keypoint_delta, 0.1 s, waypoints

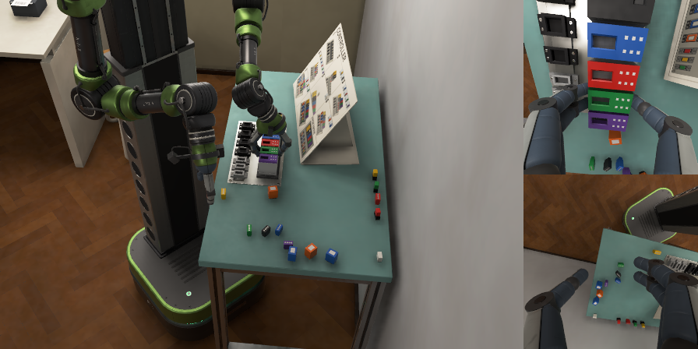R -127 1032 924, 0 100 0, -24 0 97, 64, tips 0 -41 145, 12 40 146, -12 40 146. L 33 1233 1256, -3 100 0, 100 3 -9, 50, tips 0 33 144, 12 -34 146, -12 -34 146. Base. Camera 1303, 0 73 68, 100 -1 0

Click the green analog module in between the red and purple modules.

R500500501500500494496501503t500500499i500500500m500500500 L499500500506500499497501500t500501500i500499500m500499500 B500500500
